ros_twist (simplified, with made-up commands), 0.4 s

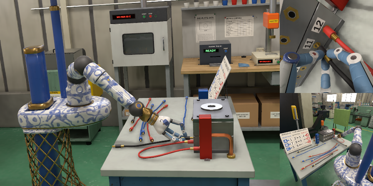R 613 -423 883, 82 -8 -57, -57 5 -82, 8, tips 0 -14 142, 10 3 145, -11 4 145. Base. Camera 515 -2006 1525, -5 97 -26, 100 4 -6

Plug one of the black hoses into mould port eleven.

twist: {linear: {x: -0.004, y: 0.000, z: 0.000}, angular: {x: 0.00, y: 0.01, z: -0.01}}
gripper: {position: 0.006}
thumb: {thumb_x: 0.000, thumb_y: 0.000, thumb_z: 0.000}
index: {index_x: 0.000, index_y: 0.000, index_z: 0.000}
middle: {middle_x: 0.000, middle_y: 0.000, middle_z: 0.000}
cmd_vel: {linear: {x: 0.000, y: 0.000}, angular: {z: 0.000}}
